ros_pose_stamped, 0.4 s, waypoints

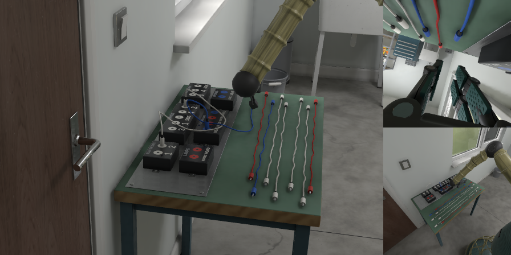R 732 -450 90, -16 -94 -31, 99 -17 0, 28. Camera 845 1581 802, 5 -91 -40, -100 -6 2
pose: {position: {x: 0.7323, y: -0.4502, z: 0.0903}, orientation: {x: 0.621, y: 0.521, z: -0.447, w: 0.379}}
gripper: {position: 0.0278}

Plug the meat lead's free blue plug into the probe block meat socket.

pose: {position: {x: 0.7321, y: -0.4501, z: 0.0667}, orientation: {x: 0.621, y: 0.522, z: -0.446, w: 0.379}}
